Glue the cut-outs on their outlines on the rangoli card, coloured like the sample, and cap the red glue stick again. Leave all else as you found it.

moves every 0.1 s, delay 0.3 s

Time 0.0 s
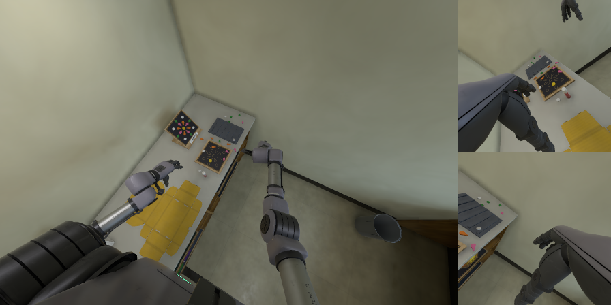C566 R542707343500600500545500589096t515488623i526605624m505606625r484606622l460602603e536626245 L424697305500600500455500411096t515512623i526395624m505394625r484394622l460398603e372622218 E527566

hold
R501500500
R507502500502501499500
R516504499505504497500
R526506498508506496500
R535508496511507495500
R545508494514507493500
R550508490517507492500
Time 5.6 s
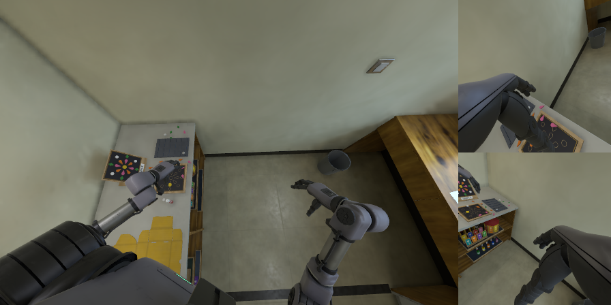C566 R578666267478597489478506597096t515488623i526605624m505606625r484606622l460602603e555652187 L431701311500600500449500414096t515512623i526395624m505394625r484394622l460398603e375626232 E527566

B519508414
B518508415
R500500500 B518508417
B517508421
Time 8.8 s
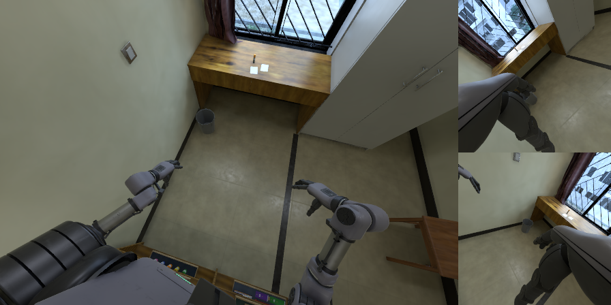C566 R576670265478597489477506597096t515488623i526605624m505606625r484606622l460602603e552655184 L428704309500600500450500414096t515512623i526395624m505394625r484394622l460398603e371629228 E527566

B494519416
B494519415
B494519415
B495519414
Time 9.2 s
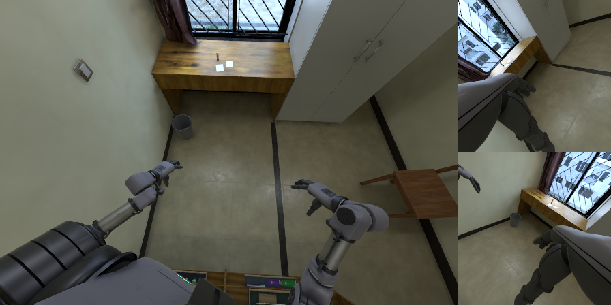C566 R580665261478597489478506597096t515488623i526605624m505606625r484606622l460602603e555651180 L433700306500600500449500414096t515512623i526395624m505394625r484394622l460398603e375625226 E527566

B495519415
B495518418
B494518420
B494518420
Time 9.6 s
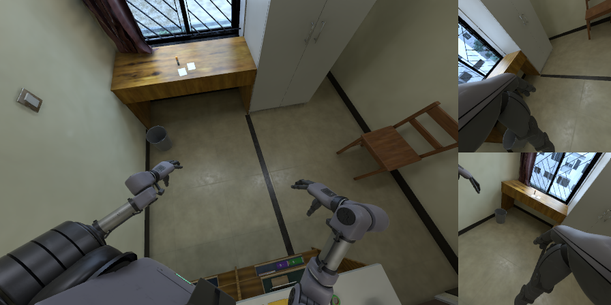C566 R578666261478597489478506597096t515488623i526605624m505606625r484606622l460602603e553652181 L431701307500600500448500414096t515512623i526395624m505394625r484394622l460398603e372625228 E527566

B494517423
B495515429
B496515433
B496514439
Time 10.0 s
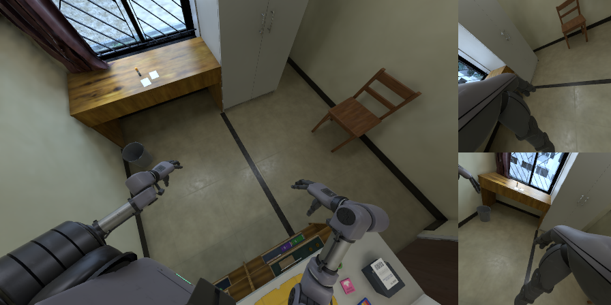C565 R578667267478597489479506598096t515488623i526605624m505606625r484606622l460602603e554652187 L431701313500600500448500414096t515512623i526395624m505394625r484394622l460398603e373626233 E527566

B496512444
B496511450
B497510455
B497508462
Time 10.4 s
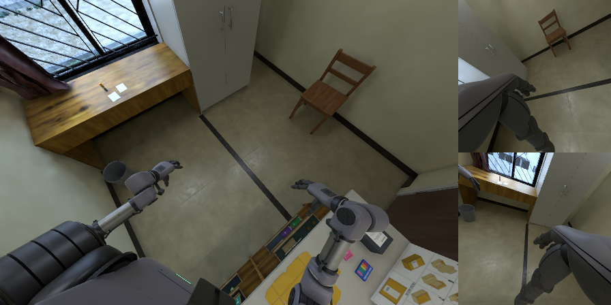C566 R578667264478597489476506597096t515488623i526605624m505606625r484606622l460602603e557652184 L430701306500600500451500413096t515512623i526395624m505394625r484394622l460398603e374626223 E527566

B498506470
B498505477
B499504484
B499502492
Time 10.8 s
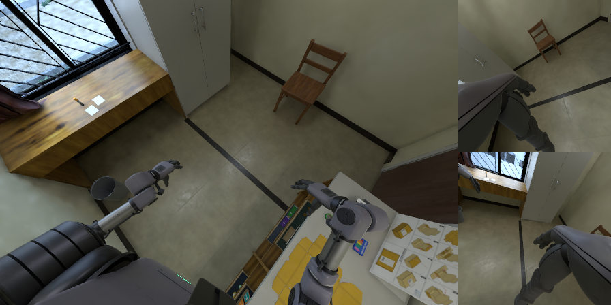C566 R579664268478597488473506596096t515488623i526605624m505606625r484606622l460602603e559650188 L429699306500600500453500412096t515512623i526395624m505394625r484394622l460398603e376623221 E527566

B499500496
B498499493
B497499486
B495499478
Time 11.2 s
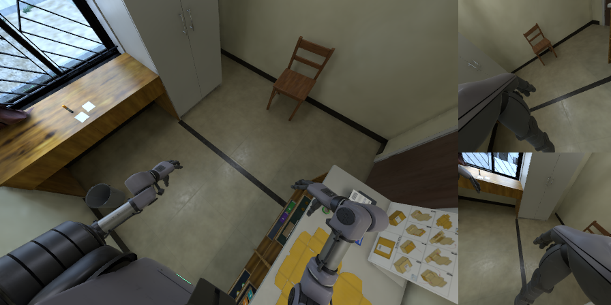C566 R576665269478597488473506596096t515488623i526605624m505606625r484606622l460602603e557650190 L427699307500600500453500412096t515512623i526395624m505394625r484394622l460398603e374624221 E527566

B493499471
B492498464
B490498457
B489498450
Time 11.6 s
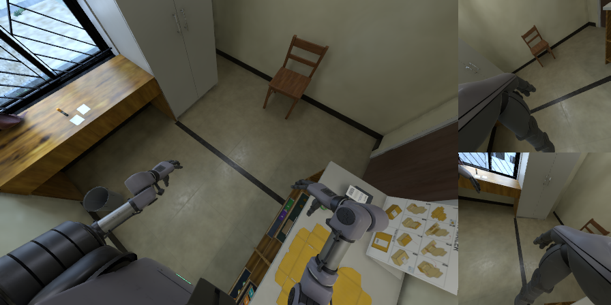C566 R578664267478597488473506596096t515488623i526605624m505606625r484606622l460602603e558650186 L429698305500600500453500412096t515512623i526395624m505394625r484394622l460398603e375623220 E527566

B487497445
B486497440
B485497435
B484497428
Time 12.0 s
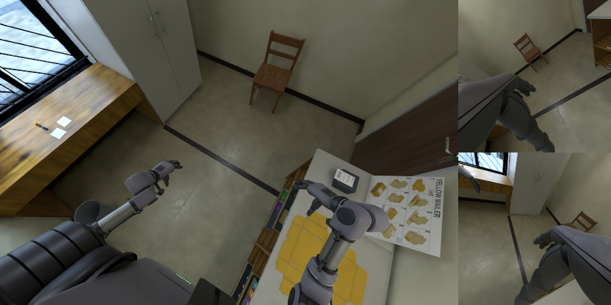C566 R579666266478597488475506597096t515488623i526605624m505606625r484606622l460602603e558651185 L430700307500600500452500413096t515512623i526395624m505394625r484394622l460398603e376625223 E527566

B483497425
B482496422
B481496419
B480496415
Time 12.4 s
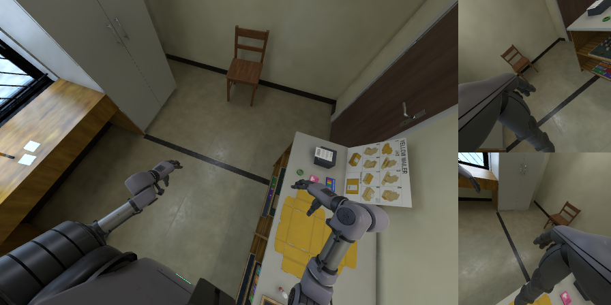C566 R578665264478597489476506597096t515488623i526605624m505606625r484606622l460602603e556650182 L430699306500600500450500413096t515512623i526395624m505394625r484394622l460398603e375624224 E527566

B480497416
B480497415
B480497414
B480496414
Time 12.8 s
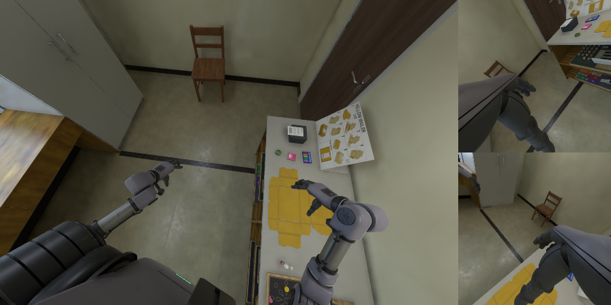C566 R578665262478597489478506597096t515488623i526605624m505606625r484606622l460602603e554651180 L431700308500600500449500414096t515512623i526395624m505394625r484394622l460398603e373625227 E527566

B480496414
B481496416
B482497419
B482497422
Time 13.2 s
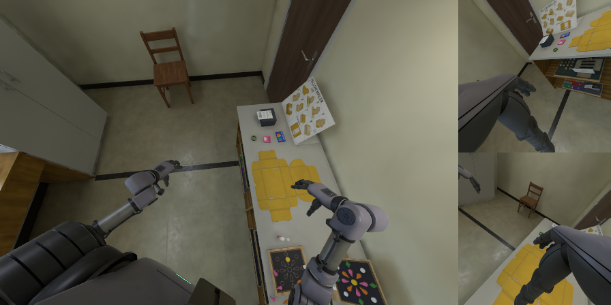C566 R583665261478597489478506597096t515488623i526605624m505606625r484606622l460602603e559651179 L435700306500600500449500414096t515512623i526395624m505394625r484394622l460398603e378625225 E527566

B483497427
B484497430
B485497435
B486497441
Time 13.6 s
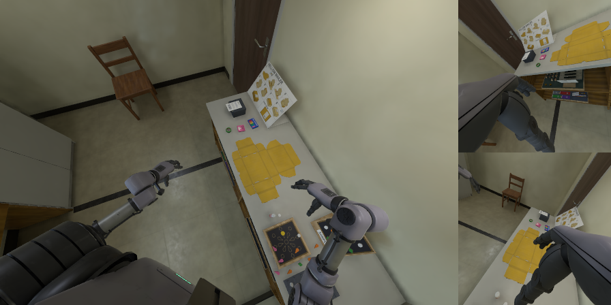C566 R580663262478597489477506597096t515488623i526605624m505606625r484606622l460602603e557648180 L432697305500600500450500413096t515512623i526395624m505394625r484394622l460398603e376622223 E527566

B488497446
B490498453
B491498460
B492498467
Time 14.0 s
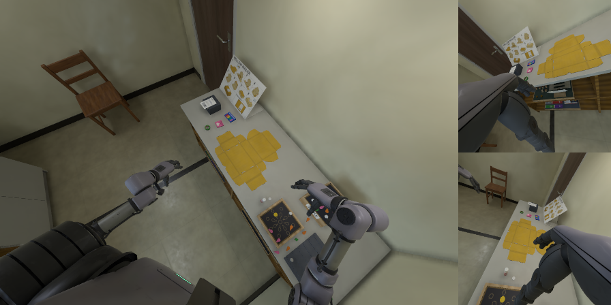C566 R580661264478597488475506597096t515488623i526605624m505606625r484606622l460602603e559647183 L432696305500600500452500413096t515512623i526395624m505394625r484394622l460398603e377620221 E527566

B494498474
B495499480
B497499488
hold
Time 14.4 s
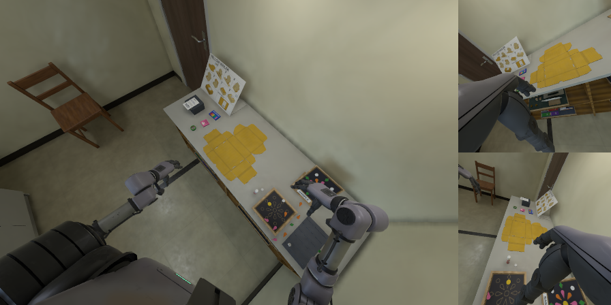C566 R573663266478597488474506596096t515488623i526605624m505606625r484606622l460602603e553649186 L425698305500600500452500412096t515512623i526395624m505394625r484394622l460398603e370622221 E527566

hold
hold
hold
hold
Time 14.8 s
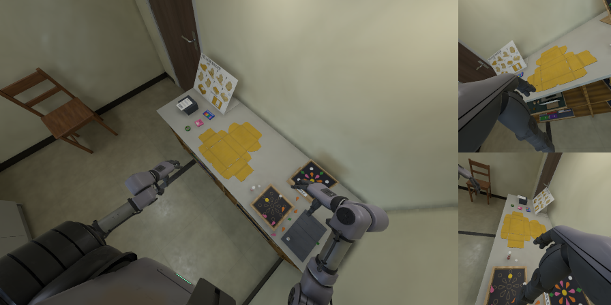C566 R573665269479597488472506596096t515488623i526605624m505606625r484606622l460602603e555650190 L423699305500600500455500411096t515512623i526395624m505394625r484394622l460398603e371624218 E527566

hold
R500504500e500504500 L500503500e500504500
R500509500e500509500 L500509500e500509500
R500516500e500516500 L500516500e500516500
R500520500e500520500 L500521500e501521500
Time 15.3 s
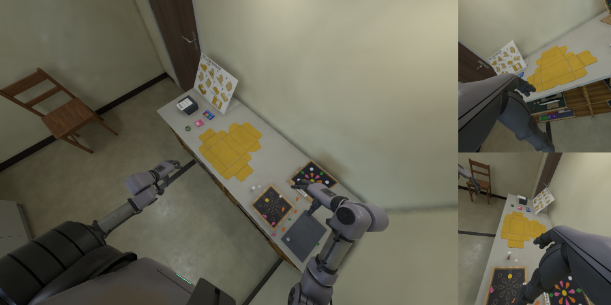C566 R573665269479597488472506596096t515488623i526605624m505606625r484606622l460602603e555651190 L423700305500600500455500411096t515512623i526395624m505394625r484394622l460398603e371624218 E527566

R500525500e499522499 L500525500e503525499
R500526500e498522499 L500526500e504525498
R500525500e499522499 L500524500e502524499
R500522500e500522500 L500521500e500522500
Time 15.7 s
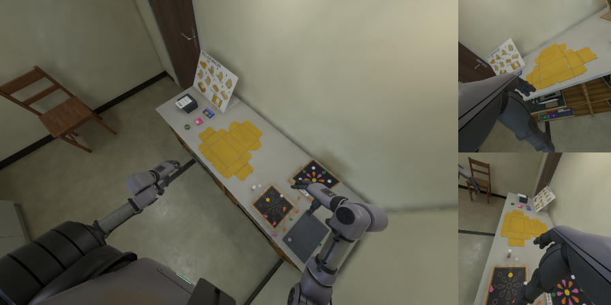C566 R576669265479597487471506595096t515488623i526605624m505606625r484606622l460602603e558654186 L425704300500600500455500411096t515512623i526395624m505394625r484394622l460398603e375628212 E527566

R500521500e500522500 L500520500e500521500
R500521500e500521500 L500521500e500522500
R500522500e500522500 L500522500e501522500
R500521500e500521500 L500522500e501522500
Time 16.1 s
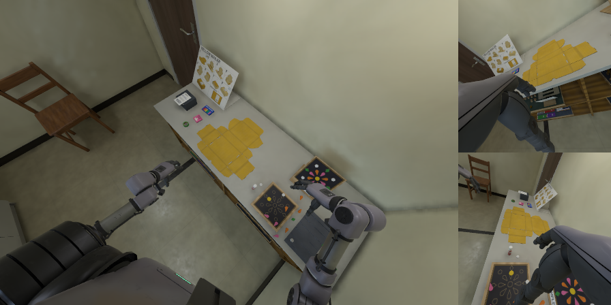C566 R571669272479597488472506596096t515488623i526605624m505606625r484606622l460602603e553653192 L422703308500600500454500411096t515512623i526395624m505394625r484394622l460398603e370627221 E527566

R500520500e500521500 L500520500e499521500
R500519500e501521500 L500519500e499520501
R500521500e500521500 L500521500e500521500
R500521500e500521500 L500521500e500521500
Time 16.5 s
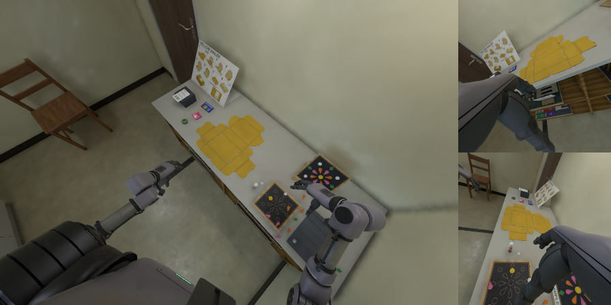C566 R575669267479597487471506596096t515488623i526605624m505606625r484606622l460602603e556653188 L425703302500600500455500411096t515512623i526395624m505394625r484394622l460398603e374628215 E527566

R500520499e500521500 L500520500e499520501
R500521500e500521500 L500520500e499521501
R500520500e501521500 L500520500e499520500
R500517500e502521501 L500517500e496518502
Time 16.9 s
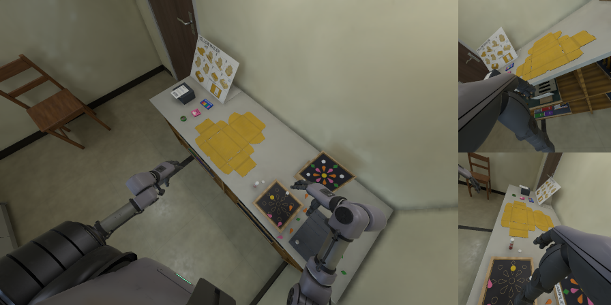C566 R576670269479597488471506596096t515488623i526605624m505606625r484606622l460602603e557655189 L426705304500600500455500411096t515512623i526395624m505394625r484394622l460398603e375629217 E527566

R500510500e502515501 L500510500e495512502
hold
L500501500
hold
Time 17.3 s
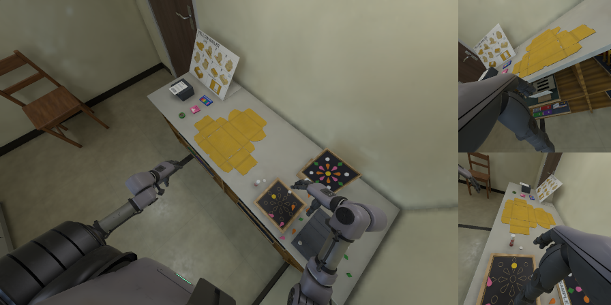C566 R577668269479597487471506596096t515488623i526605624m505606625r484606622l460602603e559653189 L427702304500600500455500411096t515512623i526395624m505394625r484394622l460398603e375627217 E527566

hold
hold
E494500
E475500
E447499
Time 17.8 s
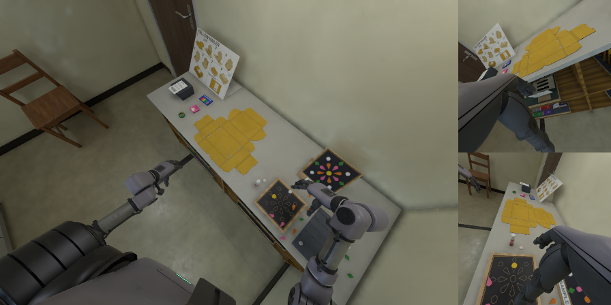C566 R575662274479597488472506596096t515488623i526605624m505606625r484606622l460602603e557648194 L425697309500600500454500411096t515512623i526395624m505394625r484394622l460398603e372622223 E527566

E415499
E385498
E360498
E344497
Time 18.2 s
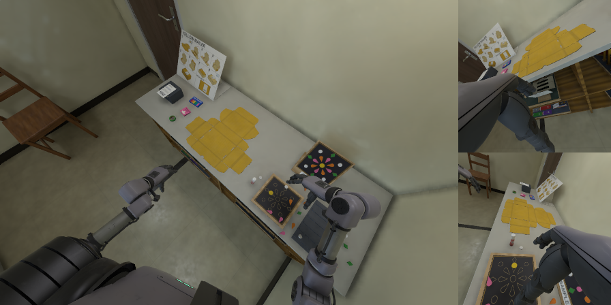C566 R569664271480597486464506593096t515488623i526605624m505606625r484606622l460602603e558649190 L417698294500600500462500408096t515512623i526395624m505394625r484394622l460398603e372623204 E517566

E336497
E338497
E349498
E370498
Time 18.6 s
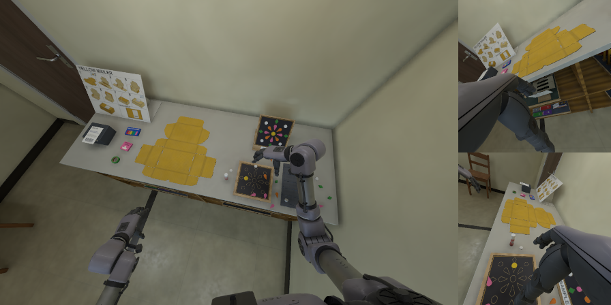C566 R542665305490597477421506562096t515488623i526605624m505606625r484606622l460602603e573651230 L399700247500600500515500401096t515512623i526395624m505394625r484394622l460398603e407624146 E482565

E397499
E430499
hold
hold
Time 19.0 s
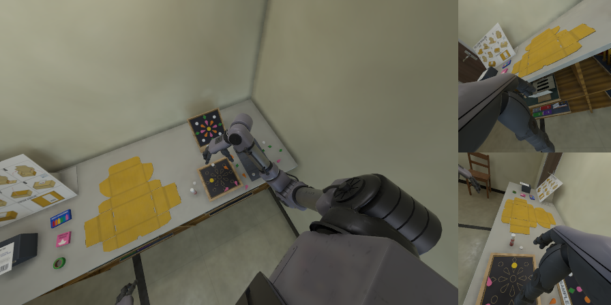C565 R488663318506597476400506500096t515488623i526605624m505606625r484606622l460602603e559649279 L411698185500600500573500431096t515512623i526395624m505394625r484394622l460398603e480622110 E447565

hold
hold
hold
hold
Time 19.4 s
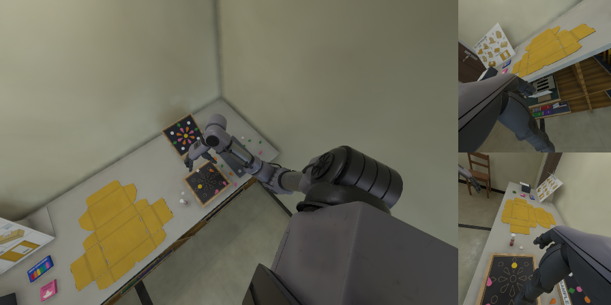C564 R472664308511597478403506476096t515488623i526605624m505606625r484606622l460602603e551649287 L430698160500600500587500451096t515512623i526395624m505394625r484394622l460398603e514623104 E440565

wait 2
Lr501507501l500501500
Lr503533498l504518506
Lr505561474l510548499
Lr504555453l512561474
Lr502530450l508543454
Lr500508472l503517459
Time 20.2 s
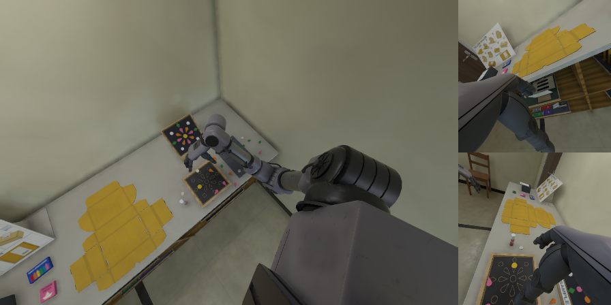C564 R472664308512597478403506475096t515488623i526605624m505606625r484606622l460602603e550649287 L430698160500600500587500451096t515512623i526395624m505394625r487429618l465419609e515623104 E440565

Ll500501479
Lr500500495l500500493
hold
Rr501494501l500499500 Ll500500499
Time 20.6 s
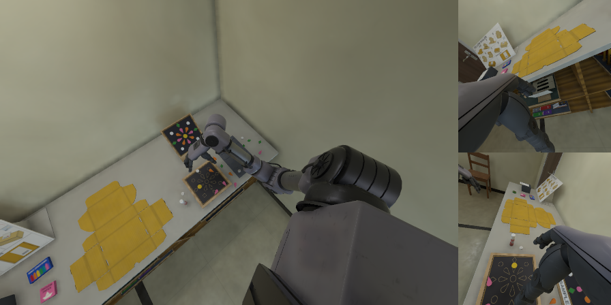C564 R472664308512597478403506475096t515488623i526605624m505606625r484606622l460602603e550649287 L430698160500600500587500451096t515512623i526395624m505394625r489461570l473463562e515623104 E440565

Rr503467498l504482506
Rr505439474l510452499
Rr504445453l512439474
Rr502469450l508457454
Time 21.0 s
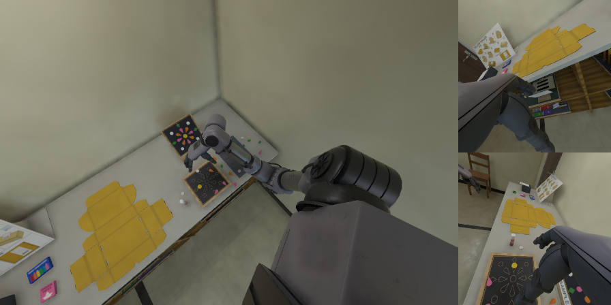C564 R472664308512597478403506475096t515488623i526605624m505606625r485596623l461598605e550649287 L430698160500600500587500451096t515512623i526395624m505394625r489460566l473463560e515623104 E440565

Rr500493469l503483459
Rr500499488l500499479
Rr500500496l500500493
R499501499t500503501i500497501m500497500r500500498 L500500504501501499500t500497501i500503501m500503500
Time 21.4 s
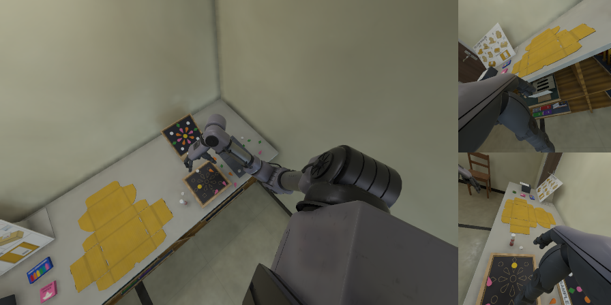C564 R472664308512597478403506475096t515488623i526605624m505606625r489540571l473537566e550649287 L430698160500600500587500451096t515512623i526395624m505394625r489460566l473463560e515623104 E440565

R496502497499498500500t500506501i499494501m500493500l500500499 L500500513503502498500t500494501i499506501m500507500
R492504494498497500500t500509501i499491501m500490500 L499499526506504496500t500491501i499509501m500510500
R489506492497496499500t500510501i499490500m500489500 L499498539510505494500t500490501i499510500m500511500
R485508489495495499500t500511500i499490500m500489500 L498497548513507492500t500489500i499510500m500511500
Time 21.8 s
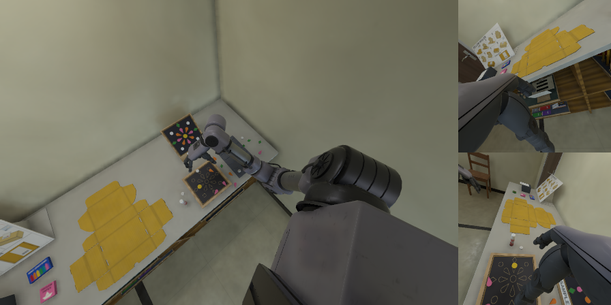C564 R471664307512597478404506474096t515490624i526602625m505603625r489540566l473537560e549649286 L430698162501600502587500450096t515510624i526398625m505397625r489460566l473463560e514624105 E440565

R483510487495493499500t500511500i499490500m500489500 L498497553514508490500t500489500i499510500m500511500
R480511485494492499500i500496500m500499500 L498498556514508489500t500490500i500504500m500505500
R477513483493491499500t500514500i499493500m500492499r500500499l500500499 L498499558514508489500t500496500i500503500m500505500
R476514482493491499500t500501500i500501500m500499500r500499500l500501500 L498500558514509489500t500496500i500504500m500504500
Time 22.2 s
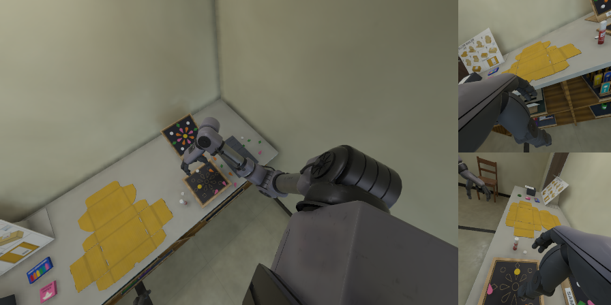C564 R465667303515595473406505467071t515504625i524589626m505589625r489540566l473537560e541649283 L430697181513597518581500442071t515496625i524411626m505411625r489460566l473463560e511635117 E440565

R477514482494491498500t500501500i500497500m500495500r500500501 L499501557513509488500t500498500
R477515481494491498500t501514498i499492499m500493499r500500499l500500499 L498502557513508487500t500497500i500501500
R477515482494492498500t502536492i499481498m500483497r500500497l500500497 L498503558512508487500t501484499i500507500m500508499r500500498l500499498
R477515482494492498500t500497500i500501500m500501500r500501500l500499500 L498505559512508487500t499500500i500501500m500499500r500501500l500499500
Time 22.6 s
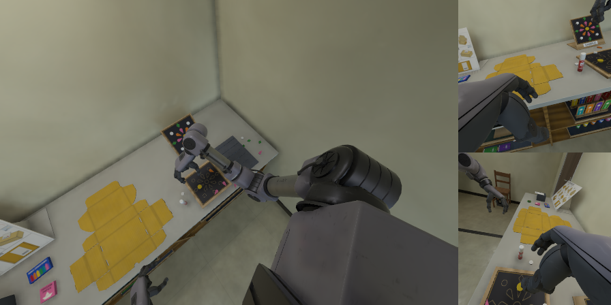C564 R456673295522591466411504454060t515510625i524586626m505585625r489540566l473538559e529646278 L430697206532589534573500432059t515490625i524416626m505416625r489460566l473463560e504646136 E440565

R477515483494491498500t499489501i500502500m500501501r500500501 L498506558512508487500t500503500m500498500
R478516484494492498500t499478503i501509501m500508502l500500502 L498506557511508487500r500500501l500500501
R480515485495493498500t499490501i500504500m500504501 L498507557510508487500m500499500
R483513486496494498500t500495500 L498508556509508487500
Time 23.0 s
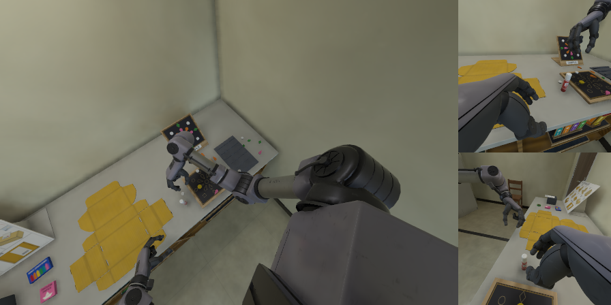C564 R447679287530587461418502443044t516520624i523579625m505579625r489540565l473537559e517641277 L430698232552574543565500424053t515486625i524418626m505418625r489460566l473462559e493651159 E440565

R485511488496495498500m500502500 L499508554509508487500
R489508492497496499500 L498506544507506489500
R492506494498497499500 L500505532505504492500
R495503496 L500504518503502496500
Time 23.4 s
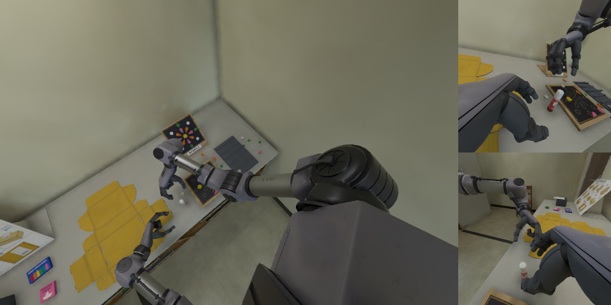C564 R439685281537583458424500435058t515511624i524583625m505583626r489540566l473538559e506635278 L430701256570555545554500416057t515489625i524417626m505417625r489460566l473462560e477648180 E440565

R498502497500499500500 L501503507
L500502501
L501502499499500500500
L500501500
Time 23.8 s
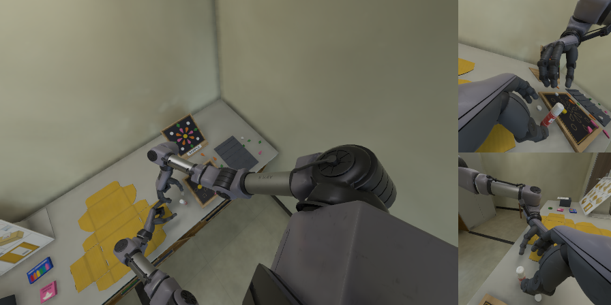C564 R437687279539582458426500432058t515510624i524583625m505583625r489540566l473538559e502631279 L430701265576547545551501414057t515489625i524417626m505417625r489460566l473462560e468642189 E440565

hold
hold
hold
R502504498t500504500i500497500m500497500 L505502502t500497500i500503500m500503500
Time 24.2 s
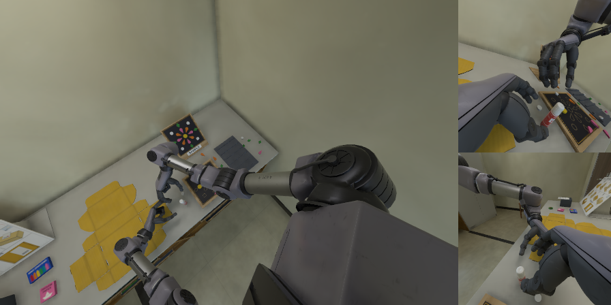C564 R437687279539582458426500432058t515510624i524583625m505583625r489540566l473538559e502631279 L430702265576547545551500414057t515489625i524417626m505417625r489460566l473462560e468642189 E440565

R504508496t500506500i500495500m500495500 L510505506t500495500i500504500m500505500
R507512493m500495500 L514508508i500504500m500505500
R507513493t500505500i500495500m500495500 L516509509t500496500i500505500m500505500
R506512493t500504500i500495500m500495500 L514508508t500496500i500505500m500505500
R505511494i500495500m500495500 L513507508t500496500i499506500m500505500
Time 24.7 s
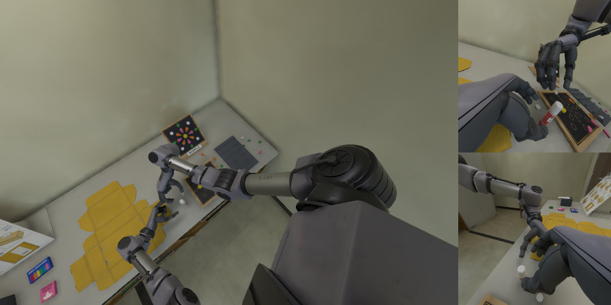C564 R439690277539582458426500432049t515515624i523579625m505579625r489540566l473538559e504633278 L434704267576547545551500414050t515486625i523421626m505421625r489460566l473462560e470643190 E440565

R504510495t500503500i500495500m500495500 L511506507t500496500i499506500m500505500
R504509495t500504500i500495500m500495500 L510506506t500496500i499506500m500505500
R504509495i500495500m500495500 L509506505t500496500i499506500m500505500
R504508496t500504500i500495500m500495500 L508505504t499495500i499506500m500505500
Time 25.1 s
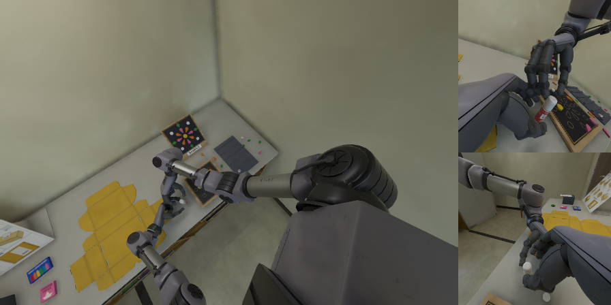C564 R441695275539582458426500432040t515519624i523573625m505573625r489540566l473538559e505634276 L439707271576547545551500414039t515481625i523427626m505427625r489460566l473462560e473643193 E440565

Rt500504500i500495500m500495500 L504503503t499495500i499507500m500505500
Rt500504500i500495500m500495500 L501501501t500495500i499507500m500505500
Rt500504500i500495500m500495500 Lt500495500i499507500m500505500
Rt500504500i500495500m500495500 Lt500495500i499507500m500505500
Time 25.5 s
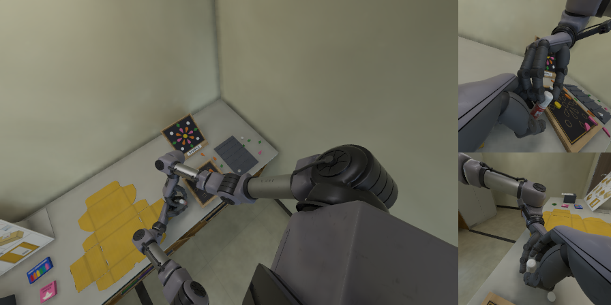C564 R442698273539582458426500432029t515523624i522567625m505567625r489540566l473538559e506635275 L443709273576547545551500414027t515476625i522435626m505433625r489460566l473462560e475644194 E440565

Rt500504500i499495500m500495500 Lt500495500i499507499m500505500
Rt500504500i499494500m500494500 Lt500499500i500502499m500505500
Rt500505500i500499500m500494500 Lm500505500
Rt500499500m500494500 Lt502482494i499511496m500506497r500500499l500500499
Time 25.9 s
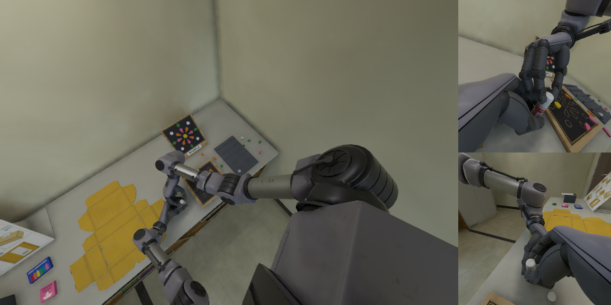C564 R442698273539582458426500432019t515528624i522562626m505561626r489540566l473538559e506635275 L442709273576547545551500414017t515472625i521441626m505439625r489460566l473462560e475643194 E440565

Rt501508498i499493498m500496498 Lt504465486i498520493m500513493r500500497l500500497
Rt502524492i499484495m500489494r500500498l500500498 Lt506454476i498525488m500519488
Rt503534486i498481493m500486491r500500497 Lt505456477r500500497
Rt504532487l500500497 Li498525488r500500497l500500498
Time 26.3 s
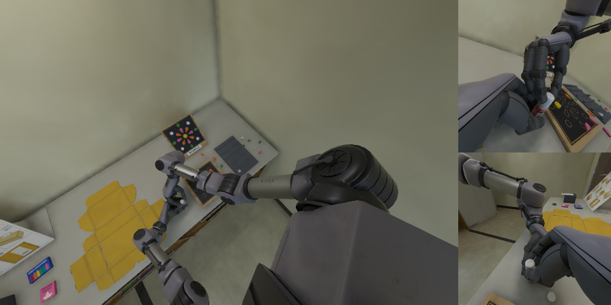C564 R442697273538582458426500432016t515528625i522561626m505557626r489540566l473538559e506635275 L443709273576547545551500414013t515470624i521443626m505441625r489460565l473462558e475644194 E440565

Rt506535483i498479490m500482489r500500497 Li498524489l500500498
R501499500t508537481i498476489m500480488r500500497l500500498 L499500500r500500497l500500498
R501497500t509538480i498475488m500479487l500500498 Lt507457477r500500497l500500498
R501494499r500500497l500500498
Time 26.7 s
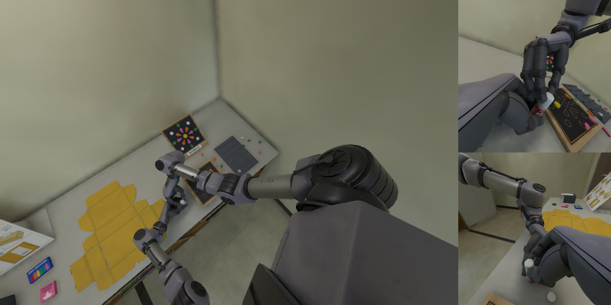C564 R442697273538582458426500433010t512533623i522559626m505557625r489540563l473538557e506635275 L443709273576547545551500414012t514469624i521444626m505442624r489460561l473462555e475644194 E440565

R501493499t507527485i499482492m500487493l500500498 Li498521489m500518491r500499497l500499498
R501493499t505521490i499486494m500489495r500501497l500501498
R501491499t501489506i501506503m500505504r500500507l500500505 L499501500500500499500
R501490499t501493505i501506502m500502503 Lt509455476i498522489r500499499l500499498
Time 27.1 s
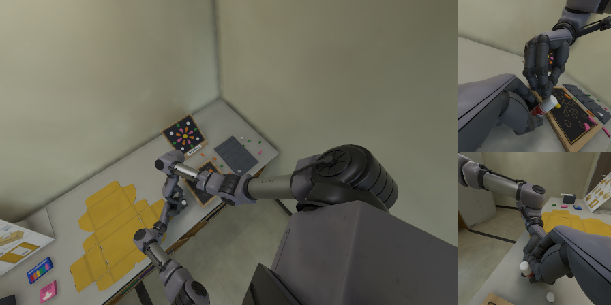C564 R442695273538582458426500433000t514546619i521551623m505549621r489540559l473538554e507636274 L443709273576547545551500414012t513470624i521446626m505442624r488460558l473462553e475644194 E440565

R501490499t501497503m500501502
R501490500t500503501m500499501l500500502
R500491500t501511497i499493498m500495498r500500499l500500499 Lt508457477r500499500
Rt503526488i499484494m500488493r500500497l500500498 L500500500
